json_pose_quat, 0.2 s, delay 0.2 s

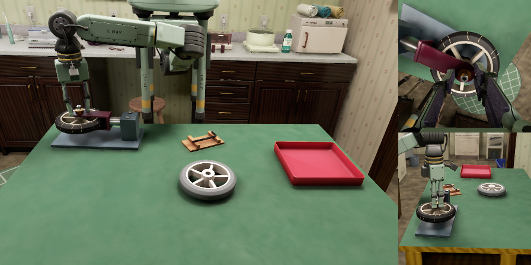R 632 -307 114, 0 0 -100, 35 -94 0, 36. Base. Camera 1481 -32 486, -87 11 -48, 10 99 4
{"arm": {"position": [0.632, -0.307, 0.114], "rotation": [0.001, -0.984, -0.175, -0.001], "gripper": 0.036}, "base": [0.000, 0.000, 0.000]}

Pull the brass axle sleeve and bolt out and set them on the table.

{"arm": {"rotation": [0.001, -0.985, -0.171, -0.001], "gripper": 0.000}}
